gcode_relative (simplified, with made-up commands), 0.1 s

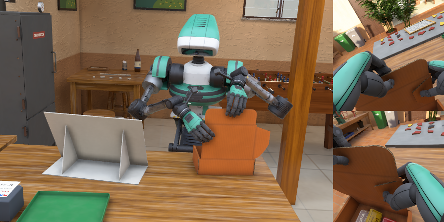R 570 136 969, -19 74 -65, 96 26 1, 8, tips 15 39 122, 21 60 124, 4 63 124, -13 61 121, -27 63 109. L 555 198 1066, 34 -20 -92, -93 -24 -30, 0, tips 15 -42 123, 21 -55 125, 4 -54 124, -12 -54 122, -28 -55 110. Base. Camera 2055 234 1461, -95 -19 -26, -21 98 4

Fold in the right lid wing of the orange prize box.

T1 G91 G1 X0.2 Y-1.6 Z0.0 A0.0 B0.0 C0.0 S5.1
T1 M100 (thumb) -0.2 1.7 -0.6
T1 M100 (index) 0.0 -0.9 -0.6
T1 M100 (middle) 0.0 -1.0 -0.1
